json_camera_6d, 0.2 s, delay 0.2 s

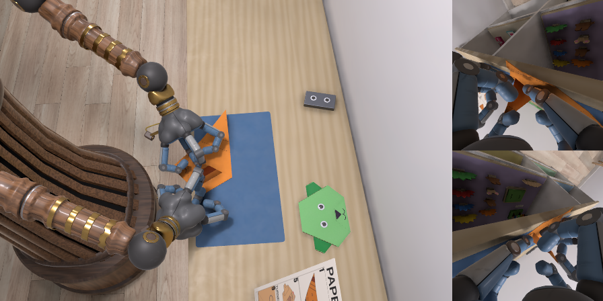R -68 113 1154, 36 -36 86, 20 -87 -44, 12, tips 0 3 178, 34 0 132, 0 34 132, -34 0 132. L -68 51 1187, 45 87 20, -28 -8 96, 14, tips 0 -1 178, 34 0 132, 0 -34 132, -34 0 132. Base. Camera 1077, -6 -47 -88
{"right": {"position": [-0.068, 0.113, 1.154], "rotation": [-0.913, -0.331, 0.239, 0.201, -0.874, -0.442], "gripper": 0.012, "thumb": [0.000, 0.003, 0.178], "index": [0.034, 0.000, 0.132], "middle": [0.000, 0.034, 0.132], "ring": [-0.034, 0.000, 0.132]}, "left": {"position": [-0.068, 0.051, 1.187], "rotation": [-0.847, 0.490, -0.206, -0.278, -0.078, 0.957], "gripper": 0.014, "thumb": [0.000, -0.001, 0.178], "index": [0.034, 0.000, 0.132], "middle": [0.000, -0.034, 0.132], "ring": [-0.034, 0.000, 0.132]}, "base": [0.000, 0.000, 0.000]}

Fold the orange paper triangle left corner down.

{"right": {"position": [-0.068, 0.113, 1.155], "rotation": [-0.913, -0.331, 0.239, 0.202, -0.875, -0.440], "gripper": 0.015, "thumb": [0.000, 0.000, 0.179], "index": [0.035, 0.000, 0.132], "middle": [0.000, 0.034, 0.132], "ring": [-0.034, 0.000, 0.132]}, "left": {"position": [-0.061, 0.046, 1.167], "rotation": [-0.847, 0.490, -0.206, -0.279, -0.081, 0.957], "gripper": 0.019, "thumb": [0.000, 0.003, 0.180], "index": [0.034, 0.000, 0.132], "middle": [0.000, -0.035, 0.132], "ring": [-0.034, 0.000, 0.132]}, "base": [0.000, 0.000, 0.000]}
